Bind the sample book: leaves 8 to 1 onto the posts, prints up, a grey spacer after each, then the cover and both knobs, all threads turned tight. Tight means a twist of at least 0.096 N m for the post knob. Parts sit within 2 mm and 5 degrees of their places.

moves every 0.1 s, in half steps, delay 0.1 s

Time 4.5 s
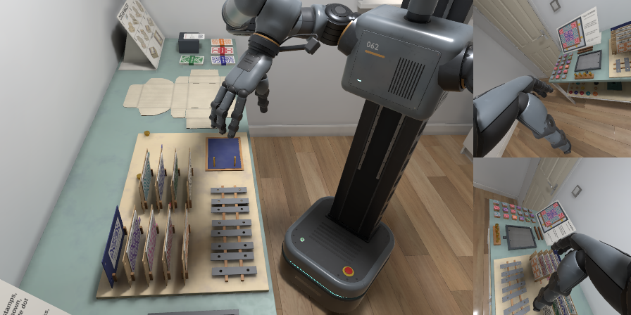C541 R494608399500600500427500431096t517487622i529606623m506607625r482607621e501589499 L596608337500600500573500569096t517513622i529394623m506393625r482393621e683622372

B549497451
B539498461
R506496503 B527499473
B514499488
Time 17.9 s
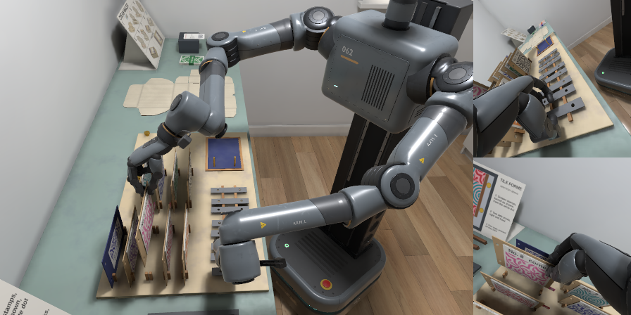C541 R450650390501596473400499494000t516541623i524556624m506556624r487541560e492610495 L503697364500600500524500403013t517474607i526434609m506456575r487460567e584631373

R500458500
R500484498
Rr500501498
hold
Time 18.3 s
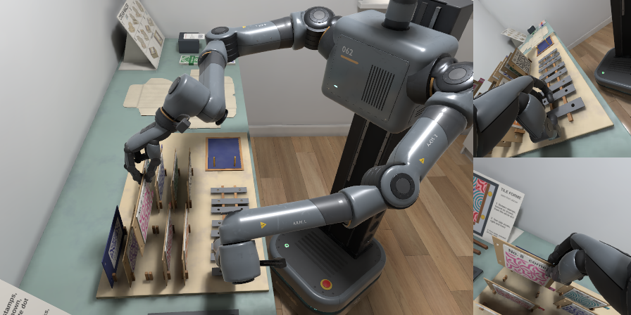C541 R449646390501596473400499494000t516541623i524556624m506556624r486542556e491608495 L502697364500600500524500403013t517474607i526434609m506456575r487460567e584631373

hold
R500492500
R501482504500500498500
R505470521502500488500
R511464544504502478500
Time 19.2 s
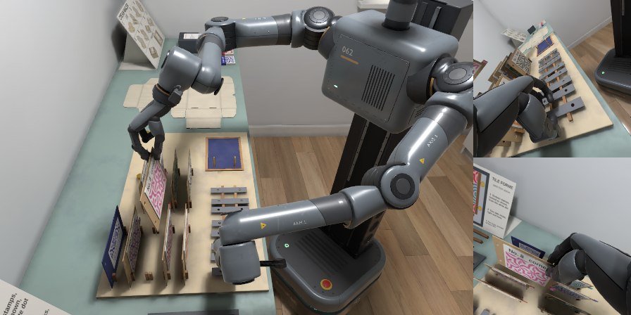C541 R455639411526594476403526498000t516541623i524556624m506556624r486543556e490603511 L503697364500600500524500403013t517474607i526434609m506456575r487460567e584631373

R525502606508502461500
R527502606508502461500
R527502604508504461500
R525502606508504463500e522476573
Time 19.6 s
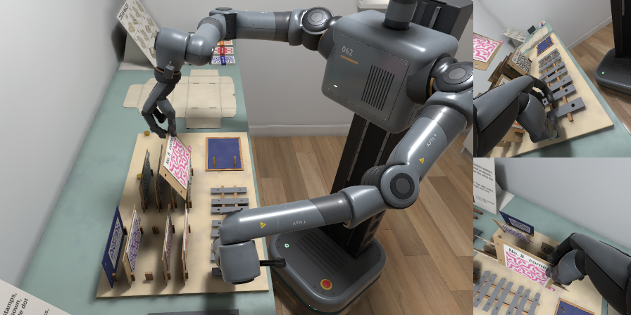C541 R462639434551584479415552503000t516541623i524556624m506556624r486543556e493600528 L502697364500600500524500403013t517474607i526434609m506456575r487460567e584631373

R525504606506504463500e525474569
R527504606507504461500e528476563
R527512606508502461500e531476558
R525524606508502463500e534472554
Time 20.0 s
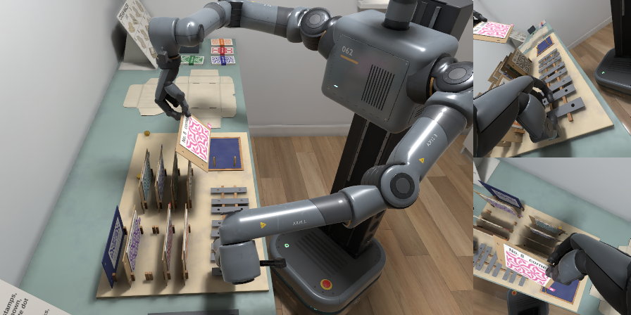C541 R469640457571568481432573508000t516541623i524556624m506556624r486543556e500594542 L502697364500600500524500403013t517474607i526434609m506456575r487460567e584631373

R524542599506504464500t505525488i499486494e531478546
R525556595506504466500e526488537
R523566591508502467500
R522572587507502469500
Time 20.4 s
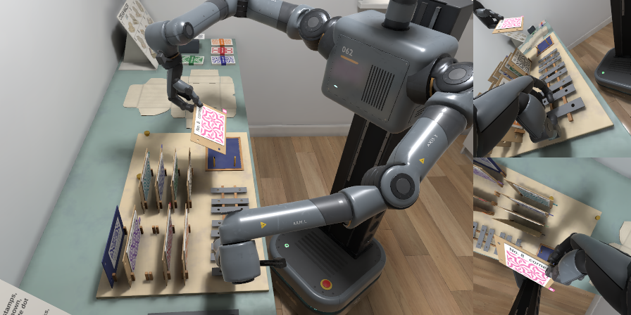C541 R475651478586548482454588513000t517541623i524556624m506555624r486543556e506591551 L503697364500600500524500403013t517474607i526434609m506456575r487460567e584631373

R521574584505504470500
R521576582505504470500
R517580568508504467500
R513584547508502465500
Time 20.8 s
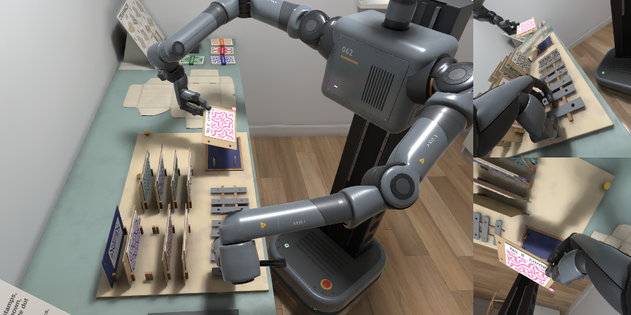C541 R480667495594527480476595518000t517541623i524556624m506555624r486543556e507596553 L503697364500600499524500403013t517474607i526434609m506456575r487460567e584631373

R506572523505502470500
R501552506504502476500
R502528500504500487500
R502512498
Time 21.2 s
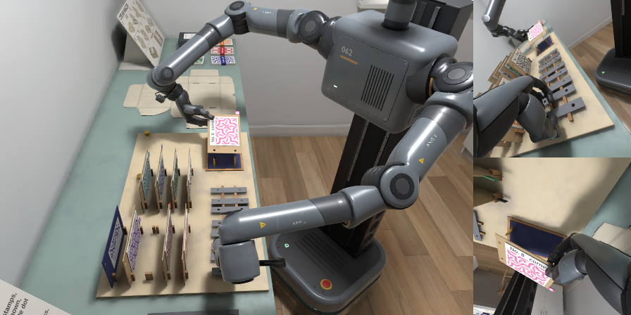C541 R481678498597510479495598521000t517541623i524556624m506555624r486543556e504608548 L502697364500600499524500403013t517474607i526434609m506456575r487460567e584631373

R502502500
hold
hold
hold
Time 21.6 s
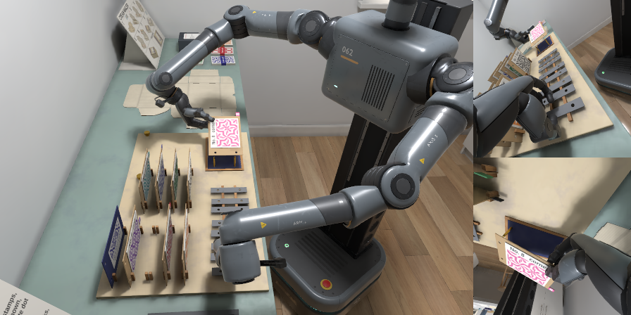C541 R481678498597510480494597522000t517541623i524556624m506555624r486543556e504608547 L502697364500600499524500403013t517474607i526434609m506456575r487460567e584631373

hold
R498506500498502500500 L500502502
R498514500496504499500 L497508504
R498520498 L497522504
R498518498 L500532502498500500500
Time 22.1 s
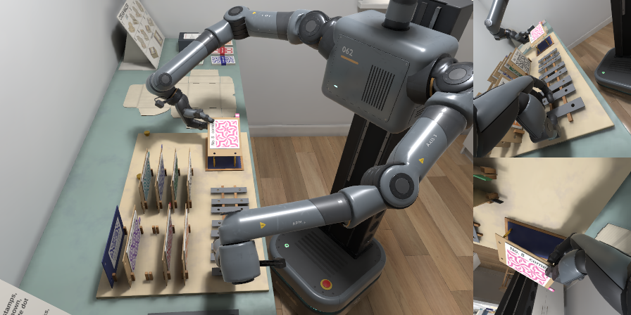C541 R481680498597510478495598520000t517541623i524556624m506555624r486543556e504610547 L502699365500600500524500403013t517474607i526434609m506456575r487460567e583631374

R500514500 L500528502
R500512500 L500518500t500498500i500503500
R502514500 L500508500t500495500i500505500
R500516500498500500500
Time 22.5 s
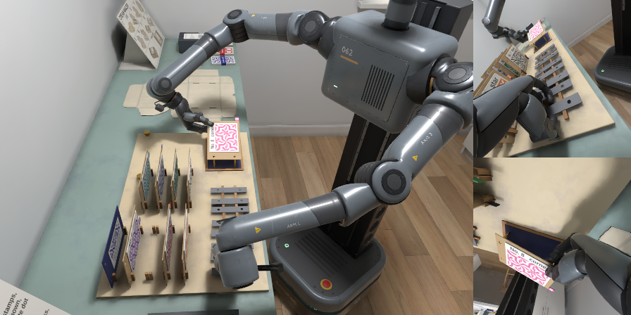C541 R481684498597510478495598520000t517541623i524556624m506555624r486543556e503612546 L502703365500600499523499403011t517473607i526435609m506456575r487460567e581631376

R498524500 Li500505500
R498530500 L501506496t500502500i500502500
R500528498 Lt500501500i500502499m500500499r500500499
R500520500 Lt501499499i500503498m500500497r500500497
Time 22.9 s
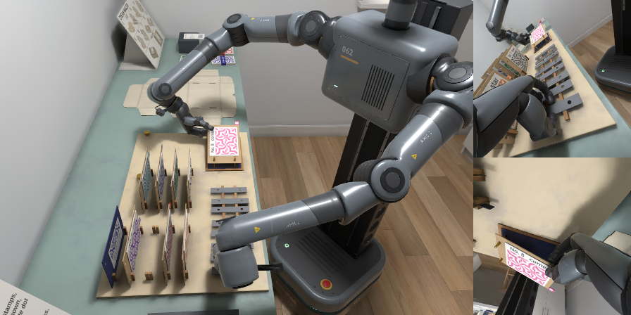C541 R480690498597509478495598519000t517541623i524556624m506555624r486543556e503616544 L502703365500600499523499403008t517471607i525438609m506456575r487460567e580630376

R502510500
Lt501497499i500504499m500500497r500500497
Lt500497499m500500497r500500497
Lm500500497r500500497
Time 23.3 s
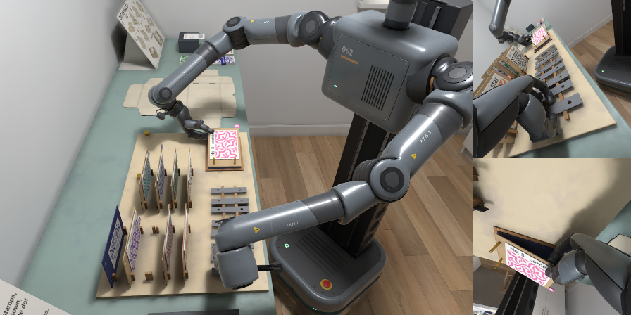C541 R481691498597509478495598519000t517541623i524556624m506555624r486543556e503617544 L502703365500600499523499403007t518471607i525438608m506456572r487460564e580630376

Rt503519492i499488495m500491495 Lm500500497r500500497
Rt501507498i500496499m500497499 L503504496t500496499m500500497
R498498500t500499500i500501500m500501500 L503502496i499505498m500500497r500499497
Rt500499500i500501500m500501500 L503494496
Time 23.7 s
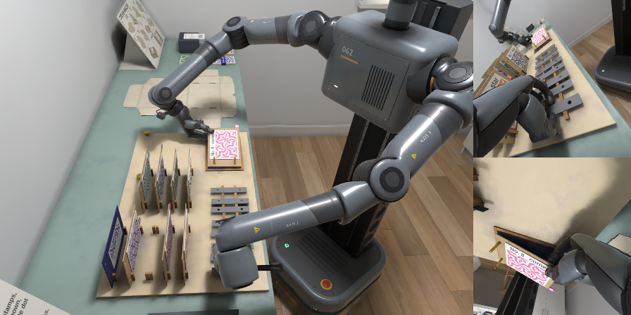C541 R481691498597509478495598519000t517540623i524557624m506556624r486543556e503616544 L502703365500600499523499403007t517471607i525438609m506456568r487460560e580631376

R499496504t500499500i500502500m500502500 L502484498m500500497r500499498
R499496516t500499500i500502500m500502500 L500472500
R499496530t500495500i500505500m500505500r500499502 L500464500m500499498r500499498
R498496546t500494500r500499505 L502460502
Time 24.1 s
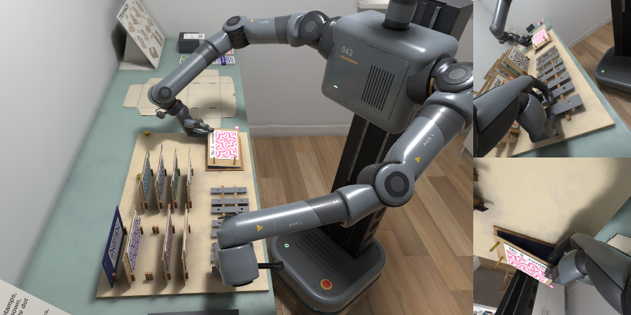C541 R480691500597509478495598519005t517538624i525559624m506559624r486543556e504615545 L502699364500600499524499403007t517471608i525439609m506456564r487458558e584632373

R499490555499500504500i500502500r500498507 L501460508
R499468544498498514500r500498506 L498466526
R500446522496498522500r500499505 L496474550
R498428498497496530500t500499500 L496484576e520522499
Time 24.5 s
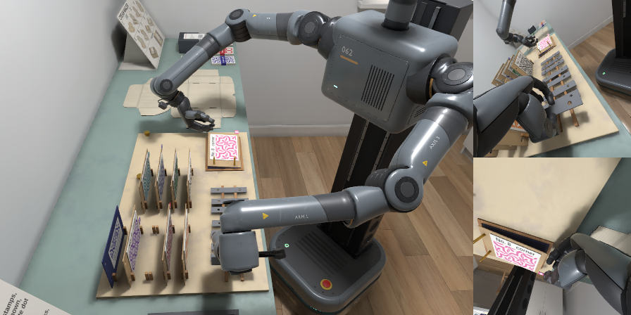C541 R480686510596516478488598518014t517532624i525562624m506562624r487540564e507606553 L501691369500600499524499403008t517471608i525439609m506455564r486458556e588634371

R494416477496496534500r500500502 L494492596500500498500
R488414460494496536500 L492498608
R484416449494496536500 L490500612
R483424442494496536500 L488502611
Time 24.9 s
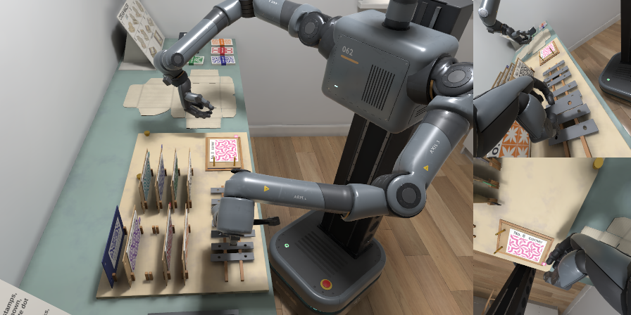C541 R477667502588543481459590514014t517532624i525562624m506562624r487540566e513587558 L500689394500600499524499403008t517471608i525439609m506455564r486458556e590640374

R483436442494498536500 L490502610500498498500
R485458443492498535500 L490500610
R485478443492496535500 L490500612
R485492443494496534500 L489502614e482504525
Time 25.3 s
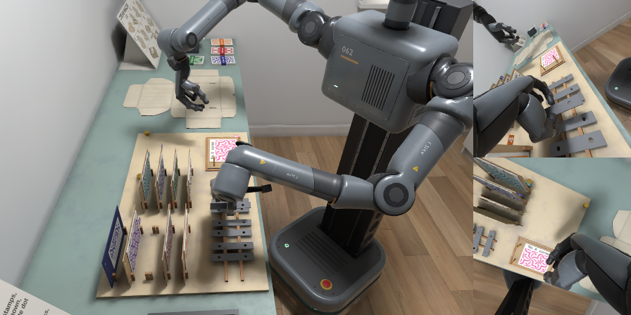C541 R474658491576562481439578509014t517531624i525562624m506562624r487540566e516579558 L498689415501600499525499403008t517471608i525439609m506455564r486458556e587644382

R483496444494498536500 L490500612e476494520
R485498443494498536500 L490500610e473496530
R487496443494496536500 L490500610502500500500
R487498443494496537500 L490502612
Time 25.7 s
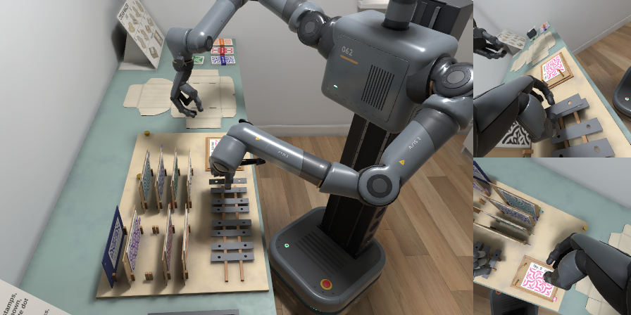C541 R469657477555581480418557503014t517531624i525562624m506562624r487540566e515580558 L496689443501600499525499403008t517471608i525439609m506455564r486458556e582643389

R485498443494496537500 L490502608500498498500
R485500443494496536500 L492502596
R485500443492498535500 L494504576e473482526
R487500441492498537500e481536491 L494506546e479478507
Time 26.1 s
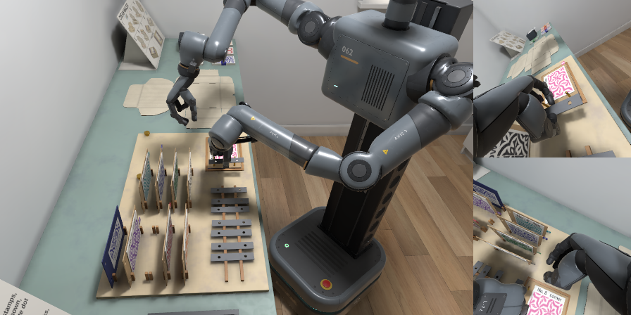C541 R465657466535591478406535499014t517531624i525562624m506562624r487540566e512586557 L494690463502600499525499403008t517471608i525439609m506455564r486458556e575641399

R487500441494496537500 L497506520e490486498
R487500445494496536500 L501506506e495490493
R490502452494498534500 L500502500e497490491
R495502469496498526500 Le499494494
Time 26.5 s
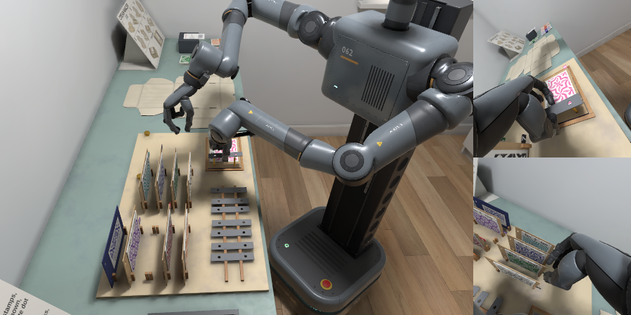C541 R461657453510596474400509495014t517531624i525562624m506562624r487540566e507597553 L494691467502600499525499403008t517471608i525439609m506455564r486458556e573639398

R498500486497498516500
hold
hold
hold
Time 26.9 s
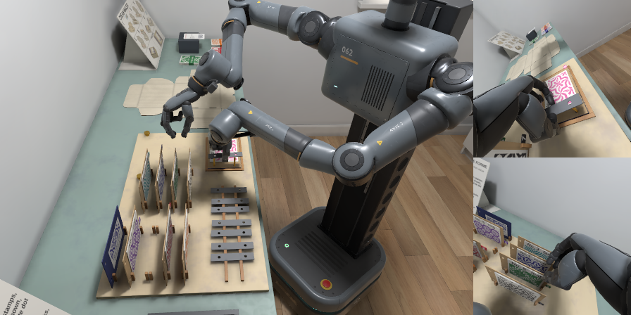C541 R460657450500596473400499494014t517531624i525562624m506562624r487540566e507599553 L494691467502600499525499403008t517471608i525439609m506455564r486458556e573638398

hold
L498500500499502504500
L496500499501502506500
L498502500501502504500
L498504498500502502500
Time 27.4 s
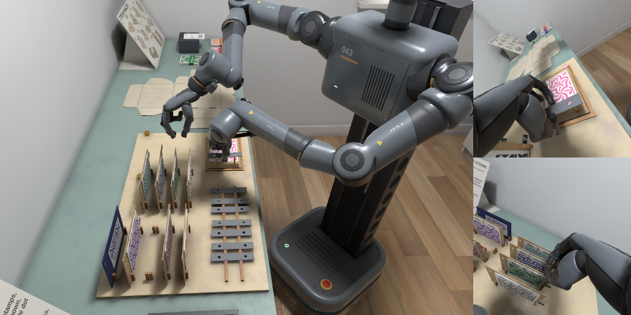C541 R460657450500596473400499494014t517531624i525562624m506562624r487540566e507599553 L493691467499600500524500403008t517471608i525439609m506455564r486458556e573639397

L500506498
L500508500
L500510500
L500512500
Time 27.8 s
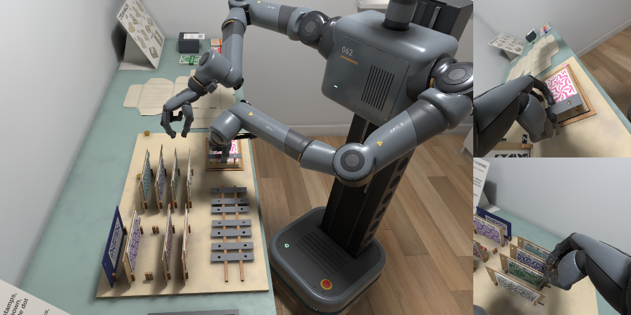C541 R460657450500596473400499494014t517531624i525562624m506562624r487540566e507599553 L493693467498600499524500403008t517471608i525439609m506455564r486458556e573639398

L500518500
L500524500e500498500
L500522500e497492495
L500516500e497492495
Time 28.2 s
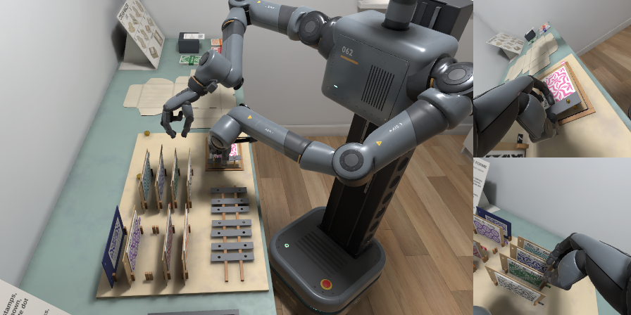C541 R460657450500596473400499494014t517531624i525562624m506562624r487540566e507599553 L493697467498600500523500403008t517471608i525439608m506455564r486458556e573639398

Le498496498
hold
L500500500
hold
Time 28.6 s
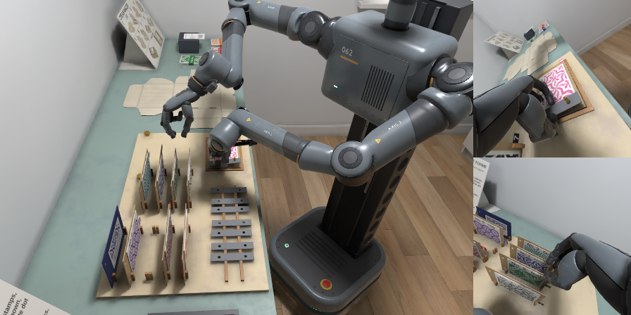C541 R460657450500596473400499494014t517531624i525562624m506562624r487540566e507599553 L493699467498600499523500403008t517471608i525439608m506455564r486458556e573638398

Li500503499
Lt500499500i500501500
Lt500501500i500499500
Lt500502500
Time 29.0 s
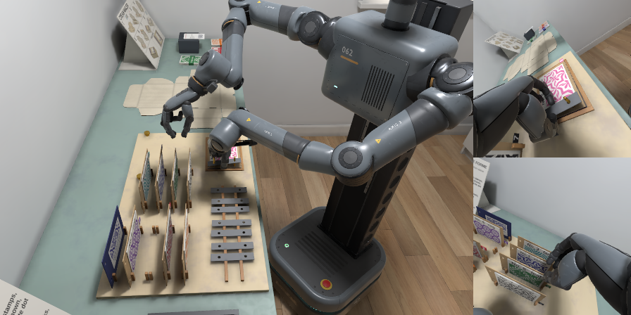C541 R460657450500596473400499494014t517531624i525562624m506562624r487540566e507599553 L493699467498600500523500403008t517471608i525439609m506455564r486458556e573638398

Lt500503500i500497500
Li500495500m500501505r500501504
Lm500500506r500502506
Lm500500506r500502508
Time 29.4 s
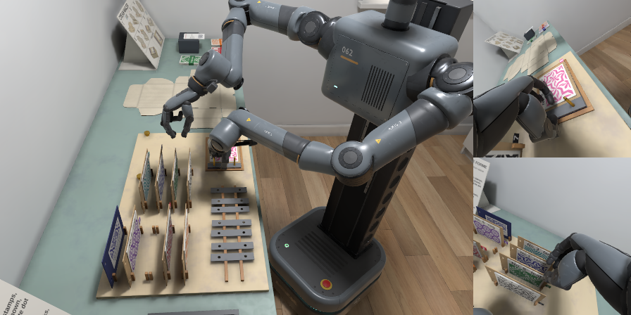C541 R460657450500596473400499494014t517531624i525562624m506562624r487540566e507599553 L493699467498600500523500403012t517474608i526435609m506456566r487459559e573638398

Lm500500506
Lr500500504
Lm500501503
L500496500
